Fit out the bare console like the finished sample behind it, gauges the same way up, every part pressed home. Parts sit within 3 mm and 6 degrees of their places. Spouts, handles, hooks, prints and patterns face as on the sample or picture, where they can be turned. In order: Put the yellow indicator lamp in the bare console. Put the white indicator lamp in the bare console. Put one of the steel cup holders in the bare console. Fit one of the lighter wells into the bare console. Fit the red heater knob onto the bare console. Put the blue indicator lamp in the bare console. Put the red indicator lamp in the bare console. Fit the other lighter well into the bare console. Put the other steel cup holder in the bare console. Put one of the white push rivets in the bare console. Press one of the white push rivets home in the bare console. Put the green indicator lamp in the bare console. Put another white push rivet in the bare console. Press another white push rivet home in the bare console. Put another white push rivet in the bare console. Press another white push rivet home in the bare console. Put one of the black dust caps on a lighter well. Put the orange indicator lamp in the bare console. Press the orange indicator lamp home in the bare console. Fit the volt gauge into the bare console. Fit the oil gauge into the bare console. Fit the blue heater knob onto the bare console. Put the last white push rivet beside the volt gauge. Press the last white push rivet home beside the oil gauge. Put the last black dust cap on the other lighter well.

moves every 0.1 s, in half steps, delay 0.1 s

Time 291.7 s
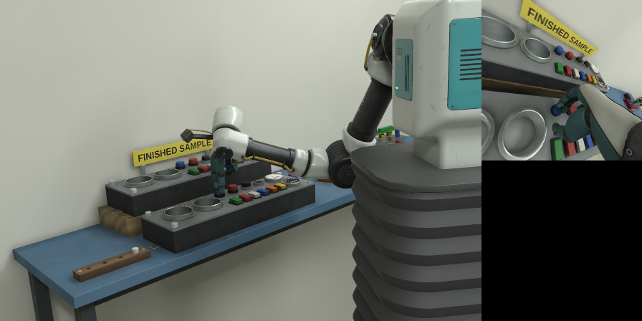C514 R478608614500600501481499598028t515524624i523572627m506562626r490541566l479539560e557589584

R457464444497486499500i500494499m500505499
R441482427500482500500t500503500
R432496418500480500500m500504500
R428506415500478500500
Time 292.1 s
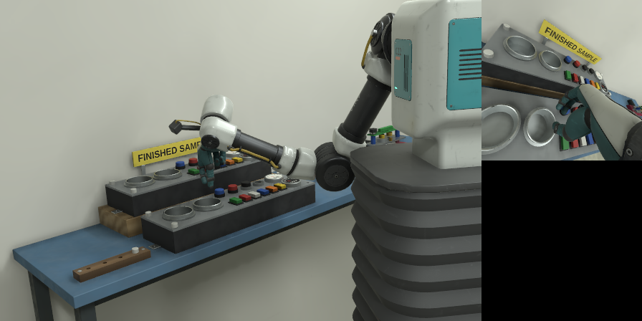C514 R468602601500600500471500596023t515527624i523566626m506565625r490541566l479539560e546588568

R430508417501478502500
R431508416501478502500
R431508416498478501500
R432510418498478501500
